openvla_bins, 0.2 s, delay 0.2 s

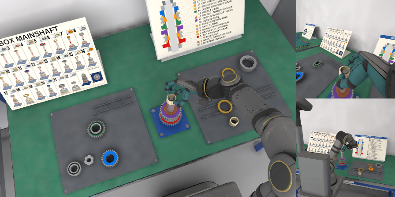R 75 1 860, -54 61 58, -55 -78 30, 17, tips 14 19 91, 14 59 92, 5 37 56. Base. Camera 983, -5 -42 -91

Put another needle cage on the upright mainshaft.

129 137 147 128 128 128 43 128 128 128 128 128 128 128 128 128 128 128 128
